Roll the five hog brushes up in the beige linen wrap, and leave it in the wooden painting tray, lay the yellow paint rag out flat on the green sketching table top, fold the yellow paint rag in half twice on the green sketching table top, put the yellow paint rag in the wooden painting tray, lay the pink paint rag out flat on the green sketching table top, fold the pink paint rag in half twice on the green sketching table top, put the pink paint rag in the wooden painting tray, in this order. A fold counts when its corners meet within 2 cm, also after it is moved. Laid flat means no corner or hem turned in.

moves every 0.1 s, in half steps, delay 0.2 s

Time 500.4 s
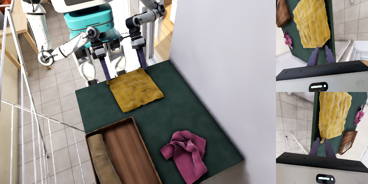C555 R452688407525574438528433431030e366664431 L504687426523580444470561574033e528653525

R502468497497500498500 L503470502519500507500
R502476497497500498500 L503476499515498506500
R501488498
L500498500
R500500500
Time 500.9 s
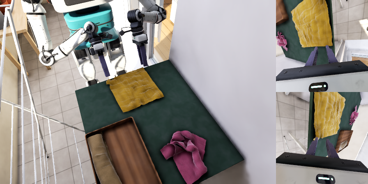C555 R452681407527572436527431433036e369663429 L504680426518588456466547581036e530654512

hold
R500502496504500500500 L497500486502502501500
R504504489513500501500e504492489 L491498460504502505500
R507508484521498503500 L487498436507502509500
R509508477523498504500 L482498424507502509500
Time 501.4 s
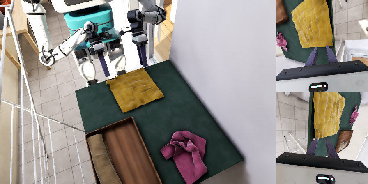C555 R452680407526573437527431432036e369663429 L504680426518589457466546582036e529654511

R509508477522498502500 L481496419507502509500
R509508477522498502500 L479496418505504508500
R506508482521498503500 L476500418505504508500
R506508490521498503500 L472506418507502509500
R503510495521500503500 L469508414507500509500
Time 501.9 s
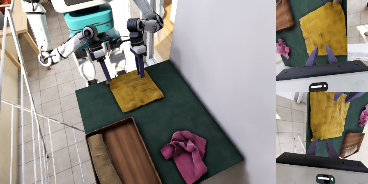C555 R454683400525586456530449419036e371660426 L499679403509593463465538586036e523654488

R499512497518502506500 L465512410508500507500
R499514502514502508500 L463518413508502507500
R498516503511500509500 L465522419507502509500
R498518503511500509500 L469524431507500509500
R498518503512502507500 L475522444508500507500
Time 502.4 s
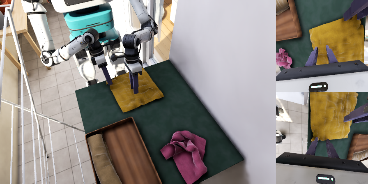C555 R455686400520594471532466412036e375659424 L490683380501596471464527589036e512647466

R496516502510502506500 L483524462509500505500
R499514502 L490526478508500502500
R500514500 L495528485509500501500
R499516502 L497528489510500499500
R499514502 L495526492510498499500
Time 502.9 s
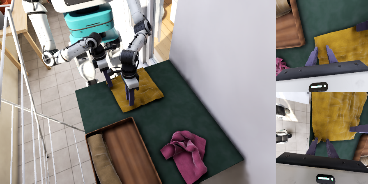C555 R454691400515597478533475409036e378659424 L484689368497598480463517591036e503640454

R500510500 L498518496510498499500
R500506500 L498512499509500501500
hold
L501504498
L500504496
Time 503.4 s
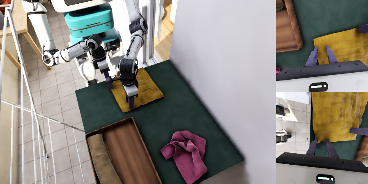C555 R454693401515596478533474409036e377659425 L483694367497599490462508592036e497634448

L500504493
L499504490
L498504487
L498504485
L498504485
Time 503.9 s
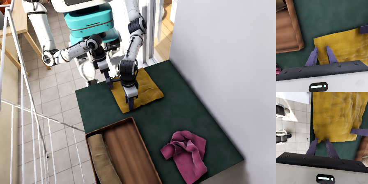C555 R454693401514596478533474409036e377659425 L483694365497599490463508592036e496632447

L497504486
L498504487
L499504490
L500504493
hold
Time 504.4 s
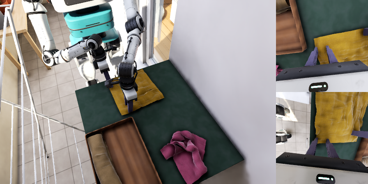C555 R454693401514596478533474409036e377659425 L482694362497599490462508592036e493628443

hold
hold
R499500502 L501494498
R498494503 L501486498
R497486505 L501478498
R497482505 L503474502
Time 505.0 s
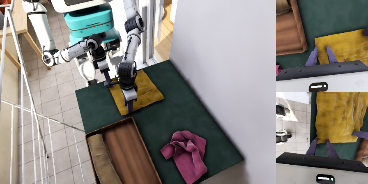C555 R454693401514597478533474409036e377659425 L482694361497599490463508592036e492627443

R498482503 L515474506497500498500
R500482500 L530476513495500497500
R505480491495498497500 L551476521496498495500
R510478480488496493500 L565476527496498495500
R515480471485496494500 L570482530495500497500
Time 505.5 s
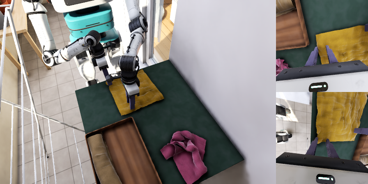C555 R453688402515596478533474409036e378659424 L486687363498599487463511592036e497629445

R519486465487498495500 L569488532497500498503
R519492460494500499500 L565496536499500497500
R518496457502500504500 L558500535502500497500
R520500454506498506500 L556504538504498498500
R522500451508498507503 L557504541504498498505
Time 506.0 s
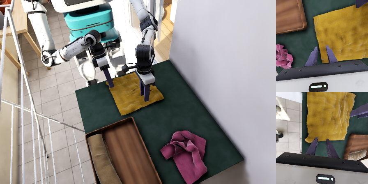C555 R458684392519593469534465413036e378656421 L505683372502599484462516591036e511635454

R525500445509500505500 L554504542504498498500
R526500444507500504500 L549504539
R524500444506500506500 L542504534504498498500
R524498444506498506500 L535502528
R523500446506498506500 L519502516
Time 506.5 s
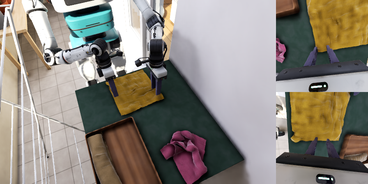C555 R464684378513596477537473411039e388648414 L520684383504599486461514591041e521638463

R522500451506500506503 L507502504
R517498459506500506500
R512500468504500505500 L500500500
R507500481502500504500
R503500495
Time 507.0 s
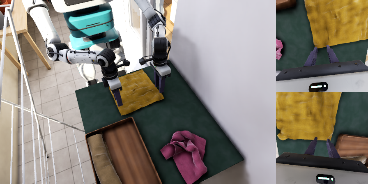C555 R470684365507598484539482410042e399636409 L524684386505599487461514591041e523638466

R501500498
hold
hold
Le484512495
Le474520494
Le475516495
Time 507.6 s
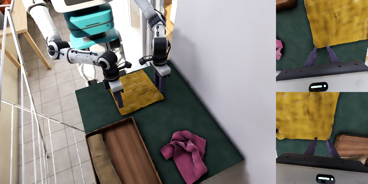C555 R471684363506599484539483410042e402633409 L524684386505599487461514591041e523639466

hold
hold
hold
hold
B503500500
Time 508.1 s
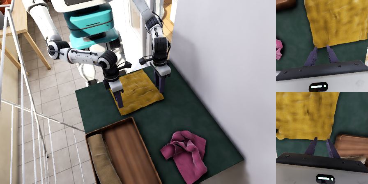C555 R471684363506599484539483410042e402633409 L524684386505599487461514591041e519642465

B511500500
B520500500
B522500500
B513500500
hold
hold
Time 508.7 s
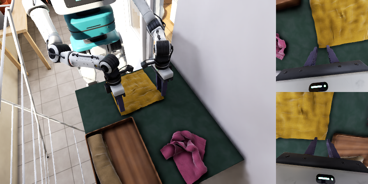C555 R473684357506599484539483410042e404633402 L526684379505599487461514591041e522642459

hold
hold
hold
hold
hold
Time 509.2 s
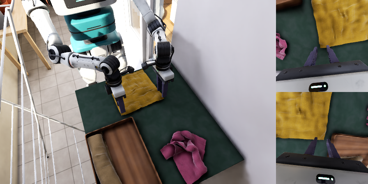C555 R474684356506599484539483410042e405633402 L526684379505599487461514591041e522642458

hold
R502512497505500503500 L501512498505498503500
R503522495511500504500 L502522497510498503500
R503528495516498505500 L501530494511498504500
R502532492516498505500 L501532494511496504500
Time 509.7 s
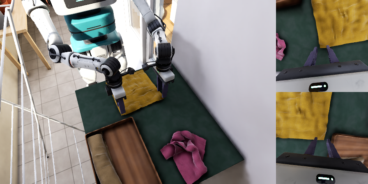C555 R474686356505599487539486409042e406632402 L527686379504599490460511591041e522641458

R504528493513500505500 L501528494511496504500
R501524498511500504500 L502524497510498503500
R499520502507500504500 L501520498505498503500
R497516501 L500516500
R500510500 L500510500
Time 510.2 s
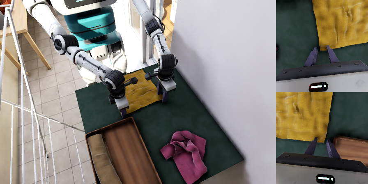C555 R474693355500600500540500409042e417620403 L527693377500600500457500590041e518637451

R499508497 L500506500
L500506500
hold
hold
R500506500500500500495 L500506500500500500497
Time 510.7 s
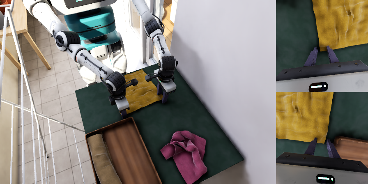C555 R474695355500600501540501409042e419617404 L527695377499600500457499590041e518636451

L499506502
hold
hold
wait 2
R500506500500500500496 L499506502500500500496
R499506502 L498506503
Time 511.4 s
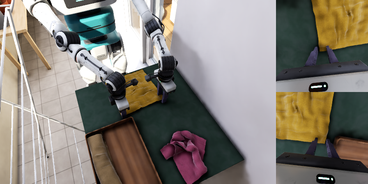C555 R474695355500600501540501409038e419617404 L527695377499600500457499590038e518637451

R498506503500500500495 L498506503500500500496
R496506507 L497504505
R496504507500500500496 L498504508500500500495
R496504507 L497504510
R496504507500500500496 L498504508500500500496
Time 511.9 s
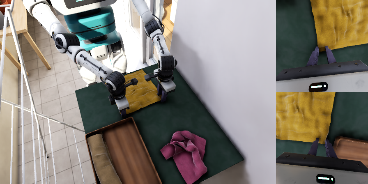C555 R474695356500600501541501409028e417620404 L526695378500600500457499590030e518637451

R496504507 L498504508
R496506507500500500495 L498504508500500500495
R496504507 L498504508
hold
hold
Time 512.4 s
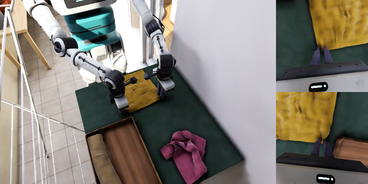C555 R473695357500600500541500409015e414624403 L526695380500600500457500590015e518639453

hold
R497504501500502500496 L501504503502500501497
R496504502
L499504502
hold
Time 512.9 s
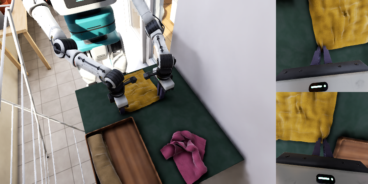C555 R473695358500600500540500409011e413625403 L526695380499600500457499590012e519639454

hold
R499506502502500501496 L499504502500500500496
hold
R500504500500500500497 L502504501500500500497
hold
hold
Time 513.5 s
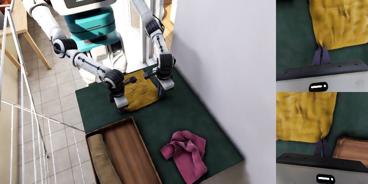C555 R473695358500600500540500409006e413625403 L525695380499600500457500591006e519640454

hold
hold
R499504502500500500504
hold
hold
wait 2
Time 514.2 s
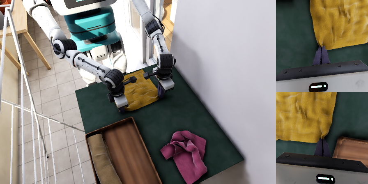C555 R473695358500600500541500409003e413626403 L525695380499600500458500591003e519640454

hold
R501500494498500499500 L503500495497500498500
R504496489495500497500 L505496487495502497500
R506490482493500496500 L507490484493502496500
R507486484493502496500 L507486484493502496500
R506482485491502495500 L505484487492504498500
R503482490491500495500 L503480490490504497500
R495476504488500493500 L497474505487502495500
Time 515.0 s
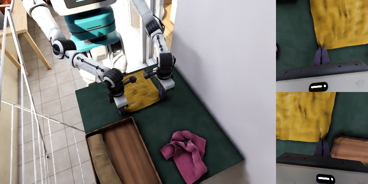C555 R474693355503600496540495408003e412626403 L527693377502600496459505591003e519639454

R490466520486500489500 L489468522484500493500
R483462536484500488500 L481462535484500493500
R479462543485498491500 L480460542484500493500
R481466540486498492500 L482464538487500495500
R483468532490500494500 L483470532489500496500
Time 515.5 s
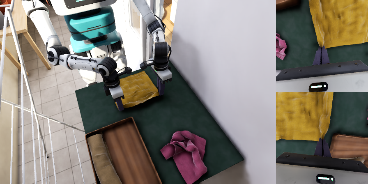C555 R473686357510598485539482410003e400637402 L526686379507598484461517590003e522645463

R485472529490500494500 L485474529489500496500
R487476530490498494500 L486476527489500496500
R485480529490498494500 L484480528490500497500
R485488529490500494500 L485486529489500496500
R483494532488500493500 L483494532487500495500
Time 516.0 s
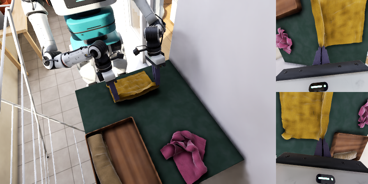C555 R468676367518594471538466414003e390646405 L520676389513594470463533587003e525651473

R483498536486498492500 L481498535487500495500
R482500538486498492500 L482500538487500495500
R483502536488500493500 L481502535487500495500
R484506535490500494500 L482508534489500496500
R482514534493498496500 L482514534492500498500e492516549
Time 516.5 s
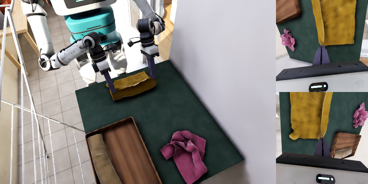C555 R463674376526588460536453419003e381652409 L516674399517589458464545582003e526656486

R484520530493498496500 L483520532494500499500
R485526529493500496500 L485526529493500496500
R486528527493500496500 L486528527493500496500
R487526525495500497500 L487526525494500499500
R488522523 L488522523
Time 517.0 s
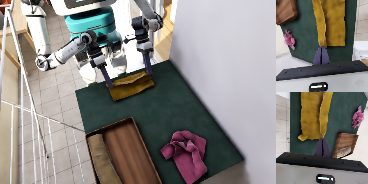C555 R459678385530584454534446423003e372658415 L511678407520585451466552578003e524659500

R488520523 L489520522498500499500
R489520522 L488520521
R490518520 L490518520
R493516516 L492514518
R494514515 L492512514
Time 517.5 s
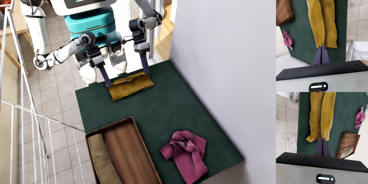C555 R456685392531582452533443425003e366661419 L508685414521583448467556576003e523660511

R495508509 L496508507
hold
hold
L500500500
hold
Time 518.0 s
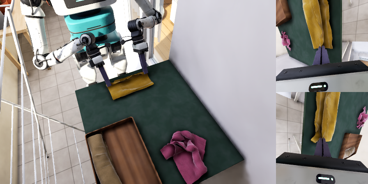C555 R454688395531582452533443425003e364662421 L506687417521583448467556576003e523660514

R499500502498500499500 L499502502
R495502509 L495508504502500501500
R493504512 L491510507
R493504512 L491510507502500501500
R495504509500500500510 L494508506502500501510
R498502503500500500505 L498504503502500501505
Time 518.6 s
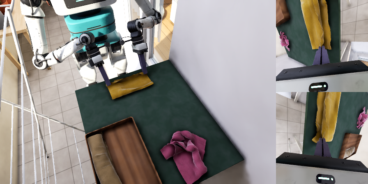C555 R453688397532581451532442425003e363662422 L505689418521583449466555576003e522660515

R499500502500500500509 L500502500500500500509
hold
L500500500
hold
hold
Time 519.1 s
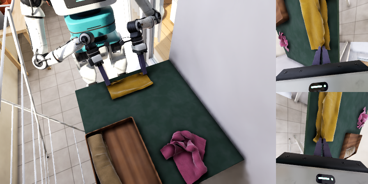C555 R452688398532581451532442425005e362662423 L505690418521584449466555577005e522660515

hold
R501500498500500500506 L500500500500500500506
hold
R501498503500500500504 L499498502502500501504
R498492508 L498492508506500501500
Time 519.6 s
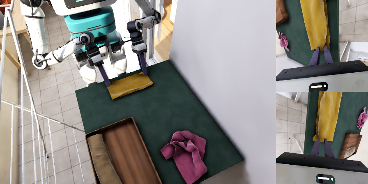C555 R453688397532581451532442425018e362662423 L505690419521584449466555577018e522660515

R495486513497500501504 L496486511508500502504
R495482513496500500500 L495480513508500502500
R497478510497500498504 L497476510507500504504
R501472503497500498500 L500472504507500504500
R501470498497500498504 L501470498508500502504
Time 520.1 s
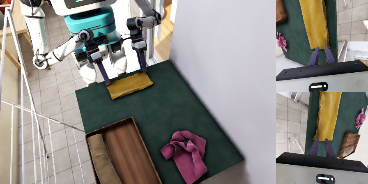C555 R452685400532580449532441426030e363663423 L504686421519587454465550580030e522660512

R502470497 L500472496508500502500
R502478497498500499500 L500478496506500501500
R501488498
hold
L500500500
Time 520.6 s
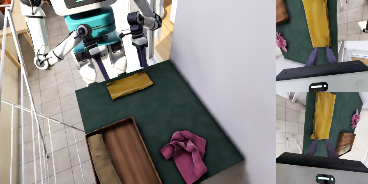C555 R452678400533578448531438428034e366662421 L504679420517590459464544582034e523660503

hold
hold
hold
L502500501
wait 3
R499508497507500504497
R499516497514498508500
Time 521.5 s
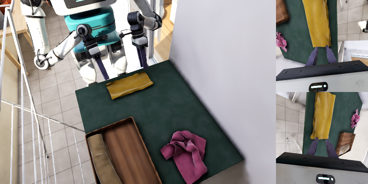C555 R452678400533578448531438428034e366662421 L504679421517590459464544582034e523660503

R499520497516498507500
R499520497516500507494
R499520497516500507500
R501522498516498507500
R499522497516498507500
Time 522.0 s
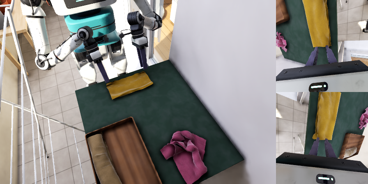C555 R452682399529586457535449422024e368662421 L504679421517590459464544582034e523660503

R498520499515500506500
R500520500515500506500
R500522500515498506497
R500522500513498505500
R499520502513498505500
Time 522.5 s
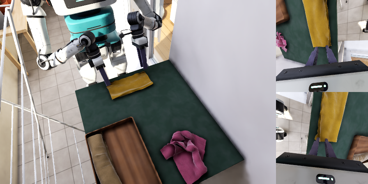C555 R452688399522594473539466415024e370661420 L504679421517590459464544582034e523660503

R498516503513498505500
R498512503513500505494
R499508502507500504493
R500502500502500501500
hold
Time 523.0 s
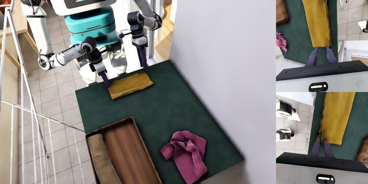C555 R451693399518597485542478412014e373661419 L504679421517590459464544582034e523660503

R500500500500500500495
R500502500
R500502500500500500497
hold
R500500500500500500497
